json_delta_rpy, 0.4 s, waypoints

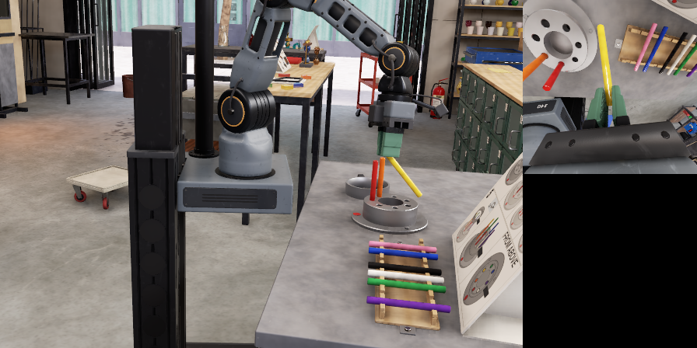R 360 -285 1040, -6 -16 -98, 18 -97 15, 11. Base. Camera 60 -1481 1330, 3 96 -28, 100 -2 3

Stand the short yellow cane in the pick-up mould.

{"arm": {"position": {"x": 35.2, "y": 75.7, "z": 8.6}, "rotation": {"roll": -1.3, "pitch": 26.8, "yaw": 9.2}, "grip": 0.00}, "base": {"forward": 0.1, "left": 0.0, "turn_left": 0.0}}
